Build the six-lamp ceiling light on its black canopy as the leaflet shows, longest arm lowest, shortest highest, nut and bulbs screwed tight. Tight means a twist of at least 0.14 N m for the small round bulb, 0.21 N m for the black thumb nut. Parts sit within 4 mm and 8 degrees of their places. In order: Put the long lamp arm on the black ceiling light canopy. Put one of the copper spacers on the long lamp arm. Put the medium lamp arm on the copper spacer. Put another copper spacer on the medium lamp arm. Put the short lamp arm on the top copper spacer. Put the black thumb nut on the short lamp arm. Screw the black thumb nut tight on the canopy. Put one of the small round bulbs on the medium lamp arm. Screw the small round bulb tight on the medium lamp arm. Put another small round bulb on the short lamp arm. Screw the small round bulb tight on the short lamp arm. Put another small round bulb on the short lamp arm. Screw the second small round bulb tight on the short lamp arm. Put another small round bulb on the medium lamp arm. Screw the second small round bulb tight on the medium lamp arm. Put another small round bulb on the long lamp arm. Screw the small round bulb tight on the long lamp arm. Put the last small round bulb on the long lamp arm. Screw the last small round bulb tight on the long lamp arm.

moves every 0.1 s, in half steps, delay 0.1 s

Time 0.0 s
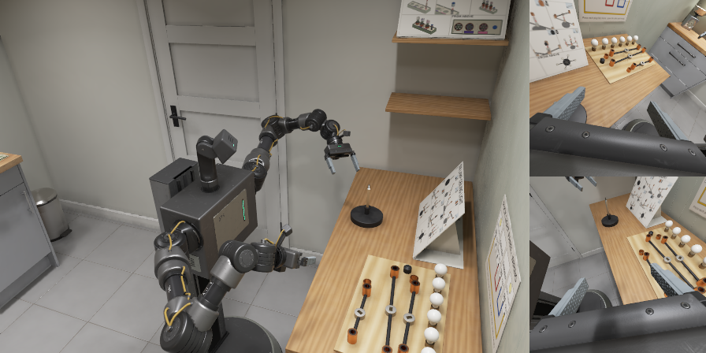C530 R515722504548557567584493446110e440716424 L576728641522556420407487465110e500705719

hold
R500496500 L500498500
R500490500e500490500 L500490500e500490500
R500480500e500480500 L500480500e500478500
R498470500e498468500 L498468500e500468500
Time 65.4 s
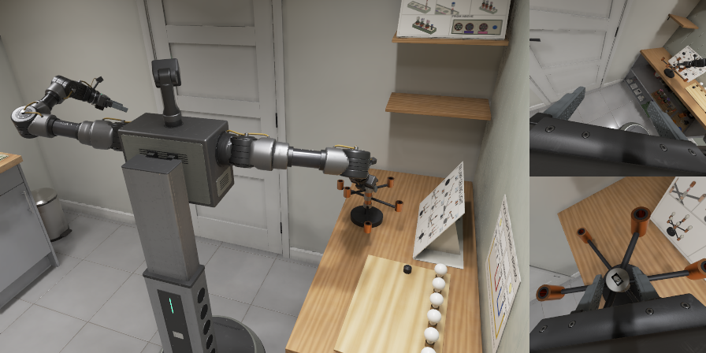C530 R606758653541576549577500436051e568675564 L325671718576556534549487414110e260649631

R475454471
R468442455498502500497
R481458427496510499500
R500486404492518499500
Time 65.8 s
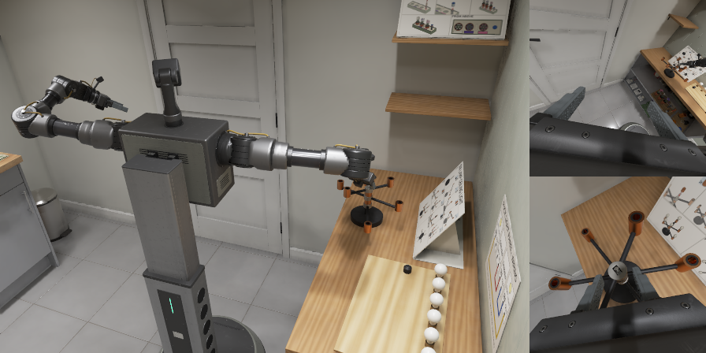C530 R602750647542577549577499436051e567670556 L325671718576556534549487414110e260649631

R517516387487526495500
R529534379485532493500
R533540378485532491500
R534540376487532493500
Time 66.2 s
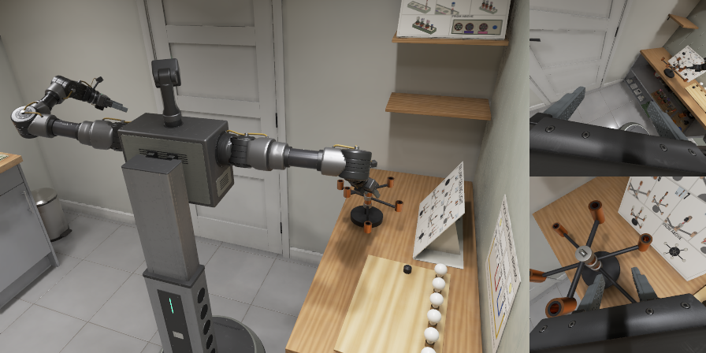C530 R605751625552578535564491424048e564666545 L325671718576556534549487414110e260649631

R531538380491530496500
R529538379496530497500e486490465
R529538381504526501500
R531538382512524502500
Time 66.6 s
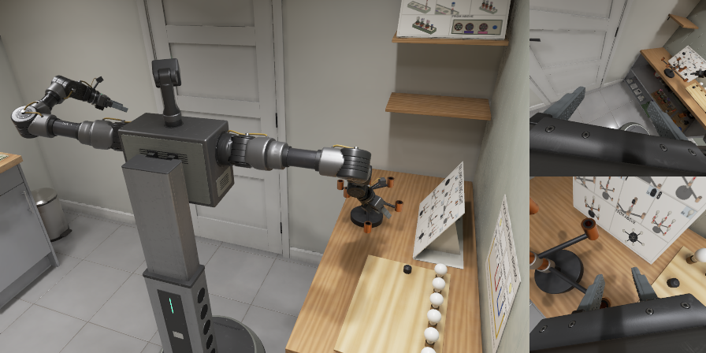C530 R611759599560578517545484412048e562663538 L325671718576556534549487414110e260649631

R529540381516522501500
R528538383518520499500
R528536385516520499500
R529536391513522496500
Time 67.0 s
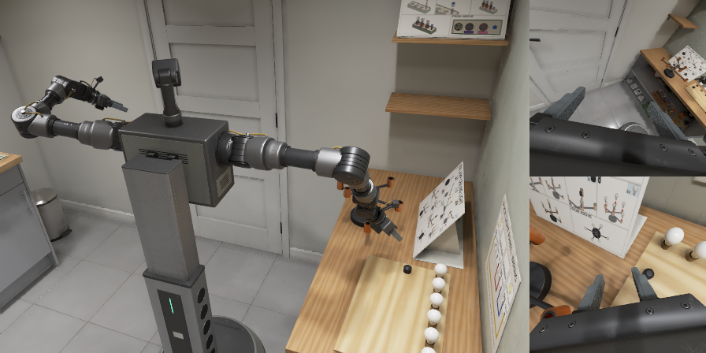C530 R618768575562577515530494405048e559660532 L325671718576556534549487414110e260649631

R522540427507516495500
R512542468
R505530493500502500500
R502516500
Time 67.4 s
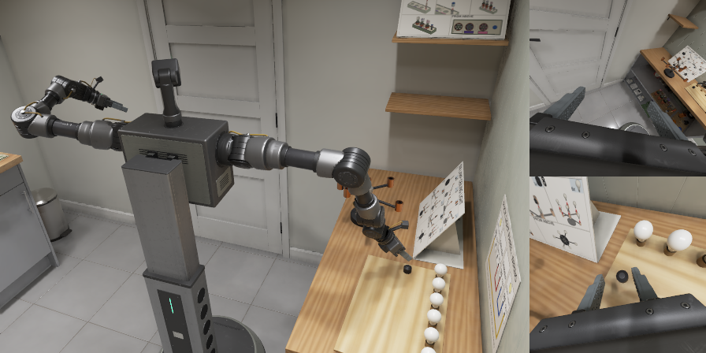C530 R622776558565575513519500402048e561663535 L325671718576556534549487414110e260649631

hold
hold
hold
hold
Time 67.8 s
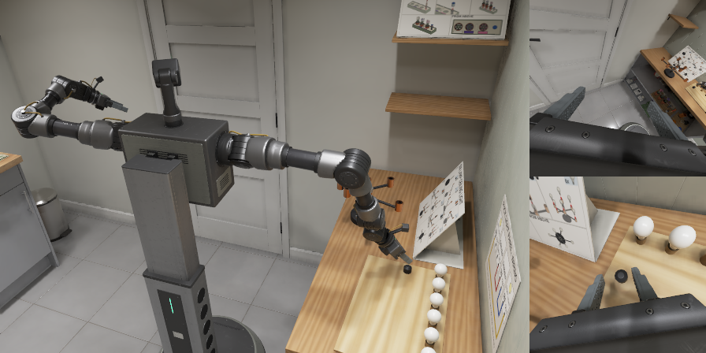C530 R623778558565575512519500402048e561665537 L325671718576556534549487414110e260649631

R502500500
hold
hold
hold
R504508501
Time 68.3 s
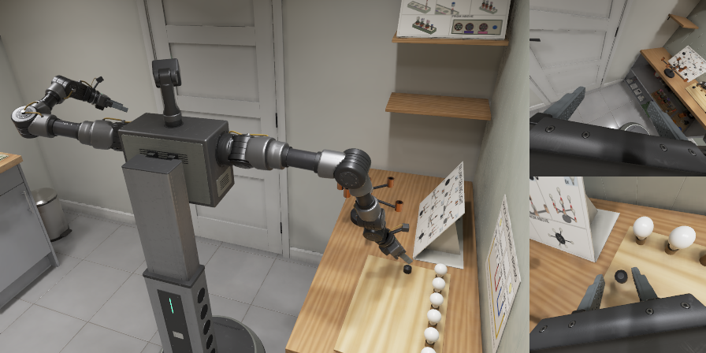C530 R623778558565575512519500402048e561665537 L325671718576556534549487414110e260649631

R510520502
R520538504
R524552502502500498500
R518560503
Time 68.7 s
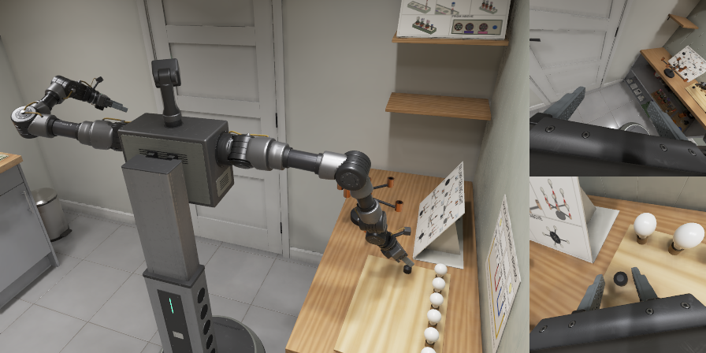C530 R626783559565575513519500402048e563669541 L325671718576556534549487414110e260649631

R508558501
R502540500
R500518498
R498506498
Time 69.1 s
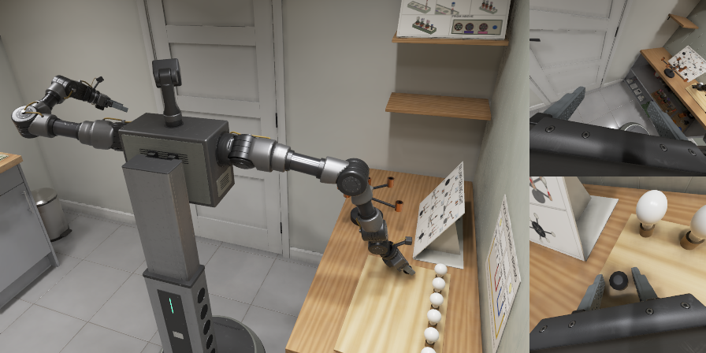C530 R628794559565574513519501402048e564680549 L325671718576556534549487414110e260649631

hold
hold
R500500500500500500474
hold
R500500500
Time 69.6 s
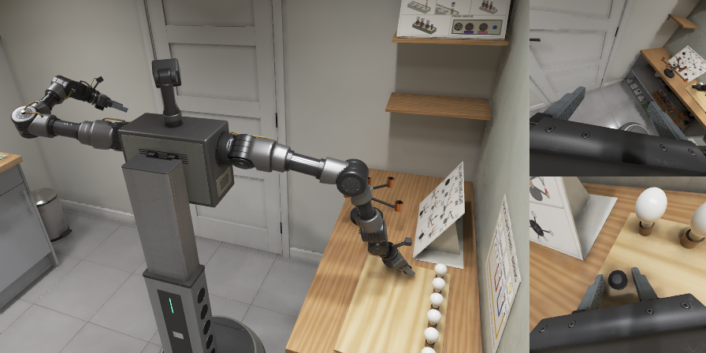C530 R628794559566574513519501402048e564681550 L325671718576556534549487414110e260649631

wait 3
R500500500500500500492
hold
hold
R500486500
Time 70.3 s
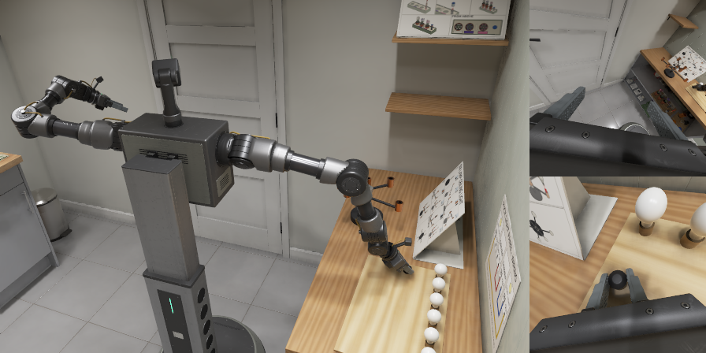C530 R628794559566574513519500402030e564681550 L325671718576556534549487414110e260649631

R499470504
R494448519500498500500
R486432542500494500500
R476432573500492500500
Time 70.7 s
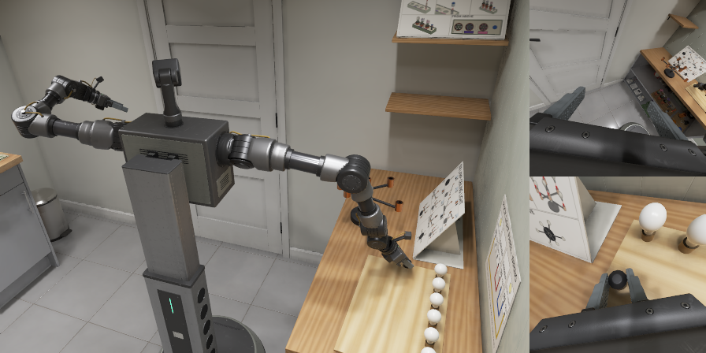C530 R627786562565574513520500402030e564675546 L325671718576556534549487414110e260649631

R469440598500490500500
R467448612500488500500
R467450612500486500500
R467450612500486500500
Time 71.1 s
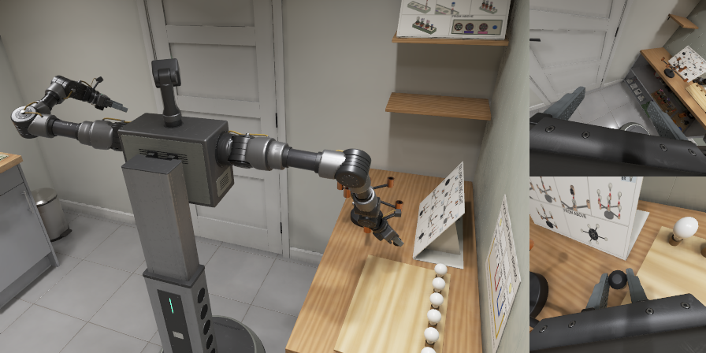C530 R620774582564574518527500404030e562666540 L325671718576556534549487414110e260649631

R465448609502488500500
R463448609502488500500
R463448611500488502500
R465450609500488500500
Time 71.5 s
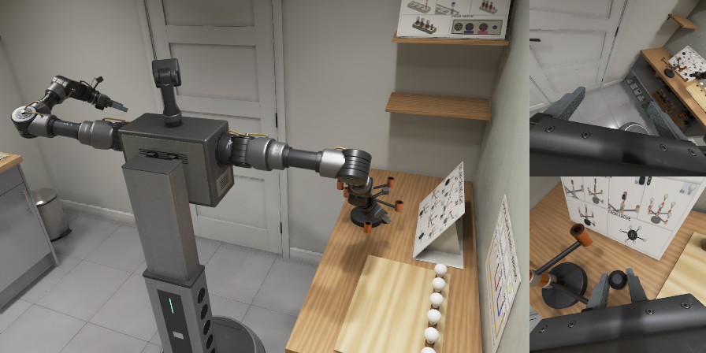C530 R612763605562574525536500407030e563665541 L325671718576556534549487414110e260649631

R467448612500488500500
R465450609500488500500
R465450607500488500500
R465450609500488500500
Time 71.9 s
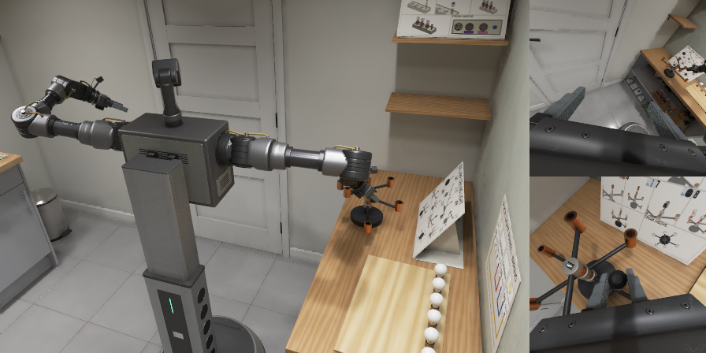C530 R605752629560574530545500411030e566668549 L325671718576556534549487414110e260649631

R469454602500490500500
R482478576500492500500
R496504544
R503512519500498500500
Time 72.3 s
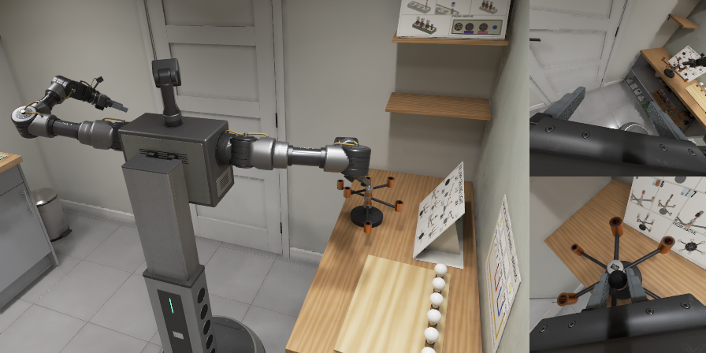C530 R599745647557574534551500414030e568672563 L325671718576556534549487414110e260649631

R505508505
hold
hold
hold
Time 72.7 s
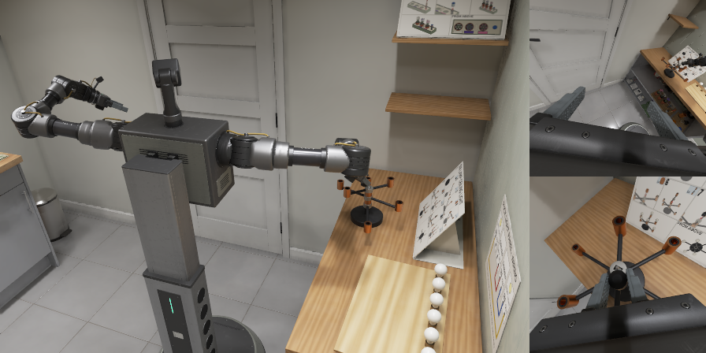C530 R600747649557574535551500414030e568673565 L325671718576556534549487414110e260649631

hold
hold
hold
R506500501
R513500508
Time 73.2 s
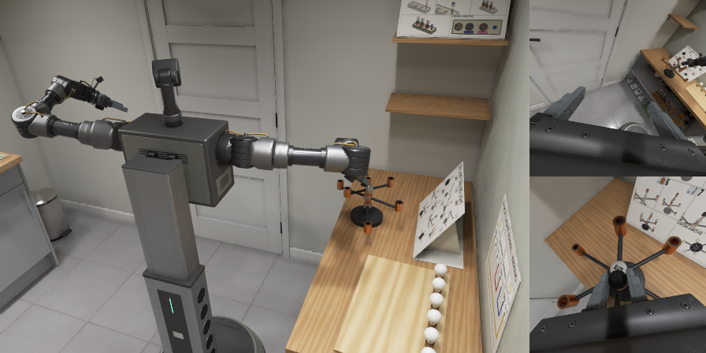C530 R600747649557574534551500414030e568673565 L325671718576556534549487414110e260649631

R525500517
R533502520
R528508515
R515512509
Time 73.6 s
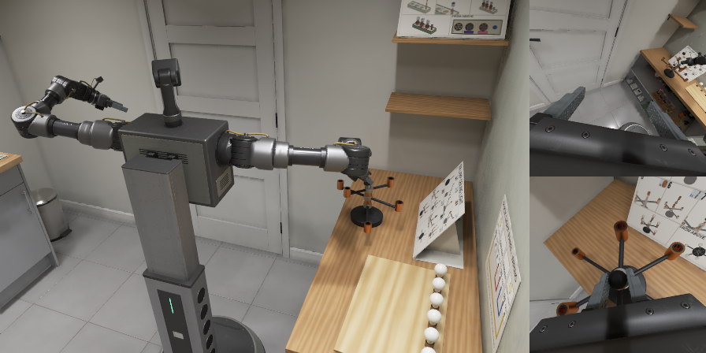C530 R605747652557575534551500414030e569674568 L325671718576556534549487414110e260649631

hold
hold
hold
hold
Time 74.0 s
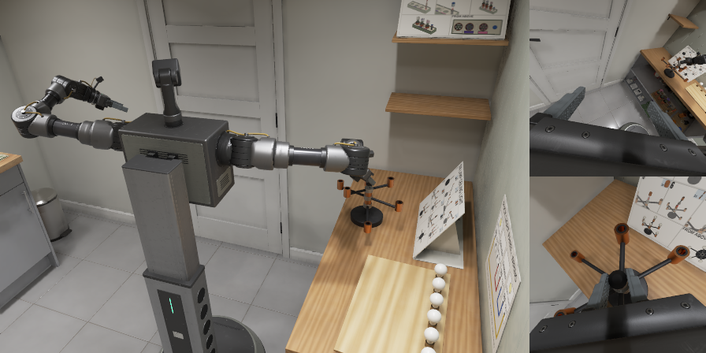C530 R607749653557574534551500414030e569675569 L325671718576556534549487414110e260649631

R500502500
R500504500
R500508500
R500510500
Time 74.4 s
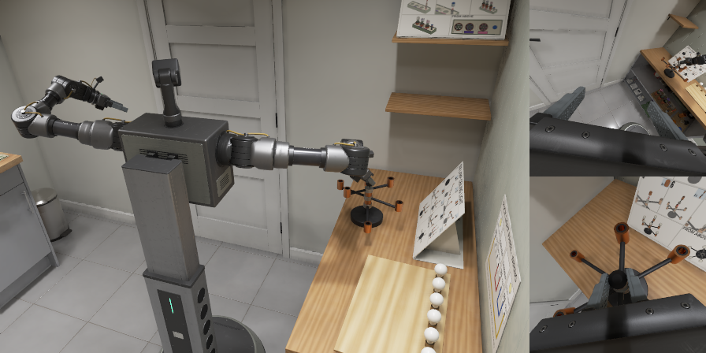C530 R607749653557574534551500414030e569675569 L325671718576556534549487414110e260649631

R500510500
R500510500
R500510500
R498510500
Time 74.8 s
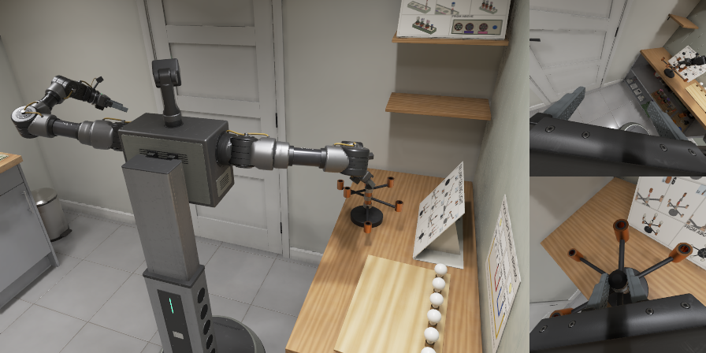C530 R607752653557574534551500414030e569676570 L325671718576556534549487414110e260649631

R500500500
hold
hold
hold
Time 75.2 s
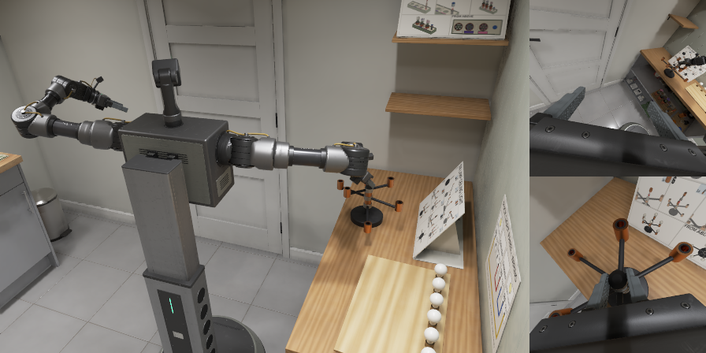C530 R607752653557574535551500414030e569676569 L325671718576556534549487414110e260649631

hold
hold
R500500500500500500519
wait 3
R500500502500498500500
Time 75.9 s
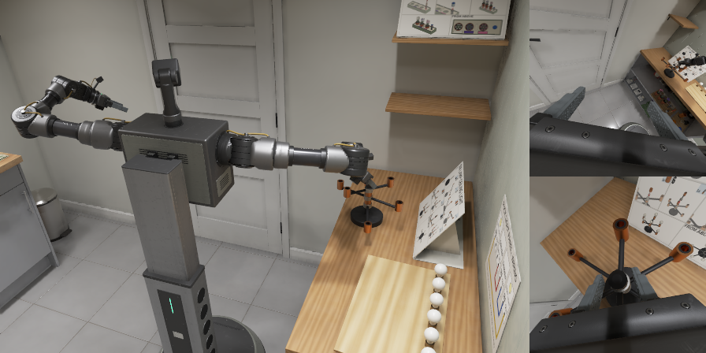C530 R607752653557574535551500414049e569676569 L325671718576556534549487414110e260649631

R500500500494492501500
R498500498481482503500
R498500500464464505500
R498500500451448509500
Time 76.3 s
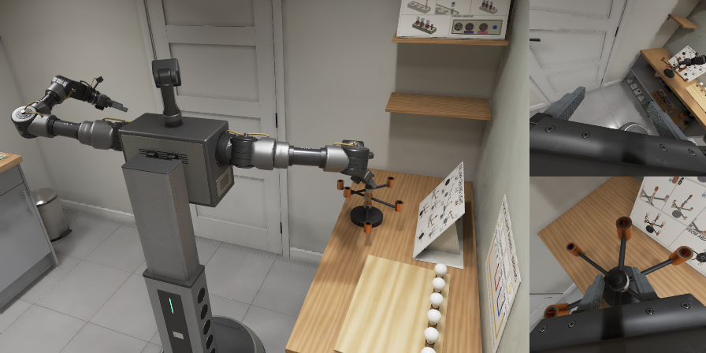C530 R607752653553578533559493420049e569675570 L325671718576556534549487414110e260649631

R496502499444434514500
R494502499444424518500
R494502499447420521500
R494502497453416524500
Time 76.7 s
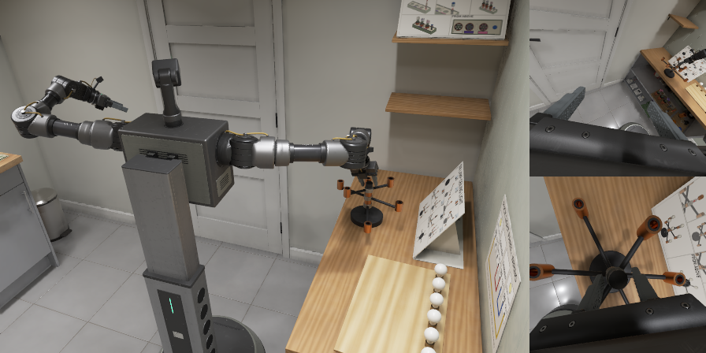C530 R606753653530593520591478466049e569674580 L325671718576556534549487414110e260649631

R494502497460416527500
R493504497468418529500e476476616
R496502501478416520500e474464605
R504498503486408510500e477462577
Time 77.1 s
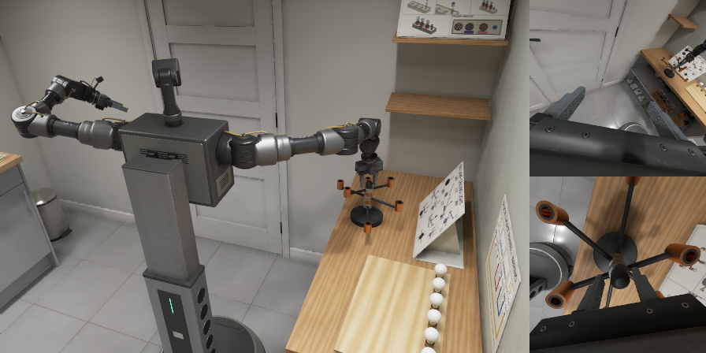C530 R604754652504600504596495529049e566670601 L325671718576556534549487414110e260648631

R504500501493420505500
R503500496498448502473
R501502496500472500500
hold
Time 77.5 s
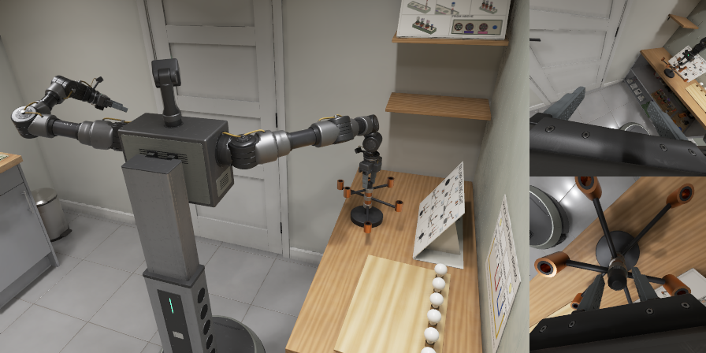C530 R605753652500600501571500571049e562665612 L325671718576556534549487414110e260649631

hold
hold
hold
hold
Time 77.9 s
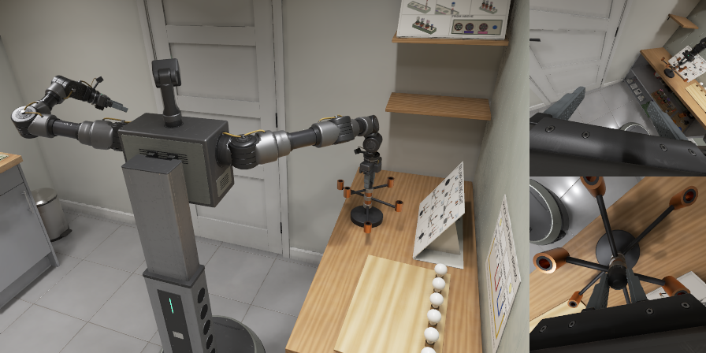C530 R605753652500600500569500573030e562665611 L325671718576556534549487414110e260649631

hold
R502500500500530500500
R502500502500562500500
R502500502500588500500
R502502500500602500500
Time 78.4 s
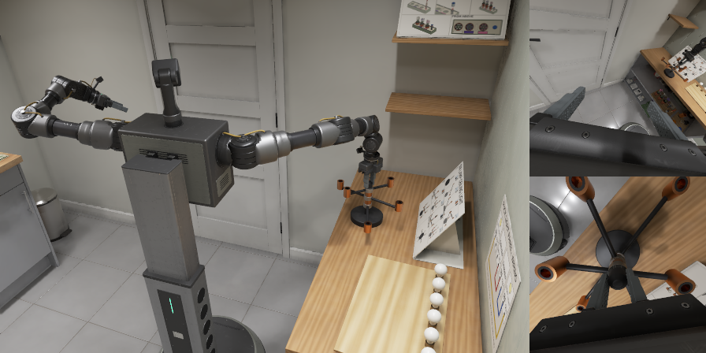C530 R605753652500600500583500556030e562666611 L325671718576556534549487414110e260649631

R502502500500610500500e499506504
R502502500500612500500
R500502500500612500500e499502504
R500502500500610502500e499500504 Le500506500
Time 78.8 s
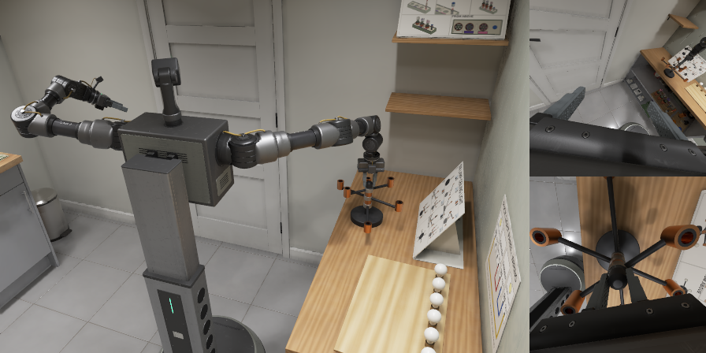C530 R605753652500600500598500482030e562668612 L325671718576556534549487414110e260648631

R500502500500612502500
R500502500500612500500e502500500
R500502502500612500500 Le500498500
R500502502500610500500e502498502
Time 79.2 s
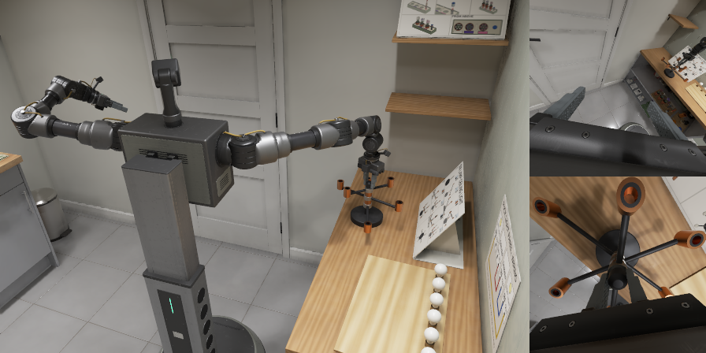C530 R605754652500600500554500416030e562668612 L325671718576556534549487414110e260648631

R500502502500610500500
R500502502500612500500e500498500
R500502502500612500500e502494500
R500502502500610500500
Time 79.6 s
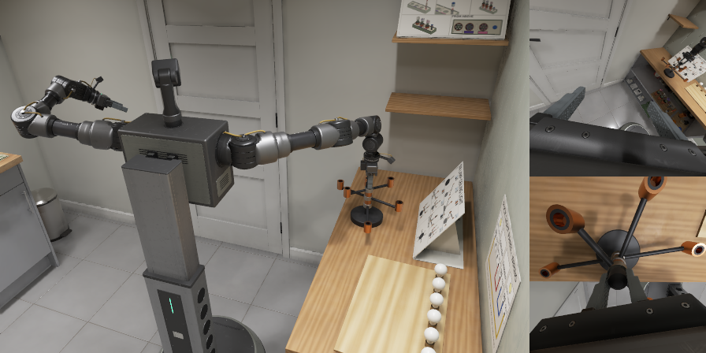C530 R605754652500600500476500403030e562668612 L325671718576556534549487414110e260648631

R500502502500612500500e501502504
R500502502500612500500
R500502502502610500500e502502498
R500502502502612500500e500498498 Le502500498
